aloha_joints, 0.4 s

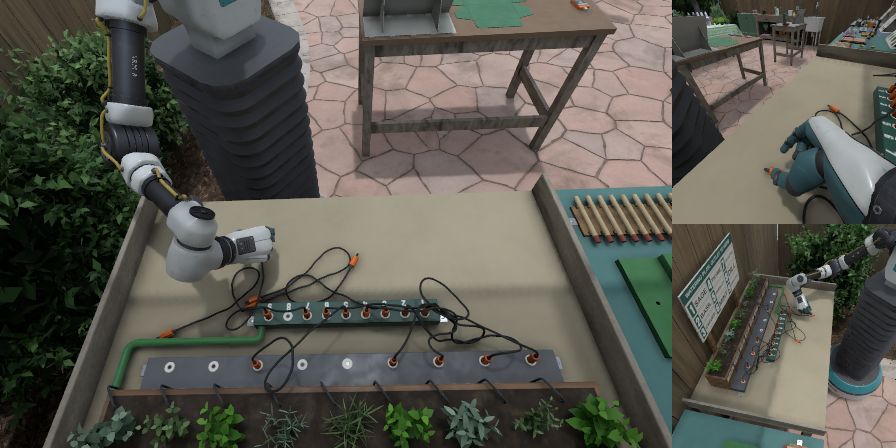R joints 12 38 82 86 -97 -38, 365 -317 56, -46 34 -82, 62 79 -2, 14, tips 15 26 124, 15 68 125, 7 43 74, -10 40 66, -21 39 60. Torso joints 455. Base. Camera 818 -522 758, -39 41 -83, 77 64 -4
[0.217, 0.662, 1.434, 1.494, -1.700, -0.667, 0.15, 0.015, 0.026, 0.124, 0.015, 0.068, 0.125, 0.007, 0.043, 0.074, -0.010, 0.040, 0.066, -0.021, 0.039, 0.060, 0.455, 0.000, 0.000, 0.000]

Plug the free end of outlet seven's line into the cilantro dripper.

[0.241, 0.617, 1.354, 1.446, -1.725, -0.753, 0.15, 0.015, 0.026, 0.124, 0.015, 0.068, 0.125, 0.006, 0.043, 0.075, -0.010, 0.040, 0.065, -0.021, 0.039, 0.060, 0.455, 0.000, 0.000, 0.000]
